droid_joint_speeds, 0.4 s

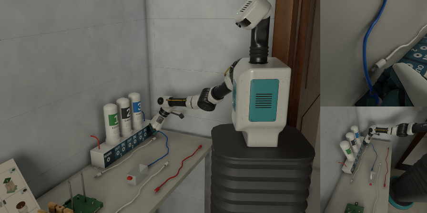R joints 28 45 43 62 -55 -129, 466 -660 851, 44 -57 -69, 33 82 -47, 3, tips 20 34 106, 18 59 108, 7 45 63, -10 43 56, -22 42 50. Torso joints 435. Base. Camera 225 1166 1646, 10 -94 -33, -99 -9 -4

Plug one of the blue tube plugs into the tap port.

[-0.10, 0.03, 0.11, 0.03, 0.01, 0.07, 0.90, 0.001, -0.019, 0.002, -0.005, 0.020, 0.003, 0.000, 0.000, 0.000, 0.000, 0.000, 0.000, 0.000, 0.000, 0.000, 0.000, 0.000, 0.000, 0.000]
